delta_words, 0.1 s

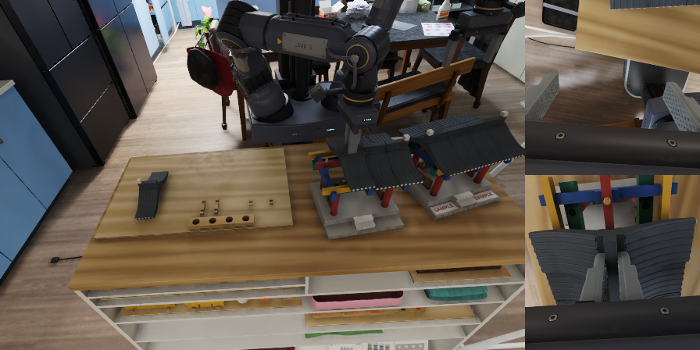R 176 439 558, 0 100 0, -13 0 99, 11. L 538 363 809, 0 100 0, -99 0 -14, 110. Base. Camera 650, -5 68 73, 100 8 0

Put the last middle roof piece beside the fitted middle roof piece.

R down 5 close 11 L right 0 B500500500
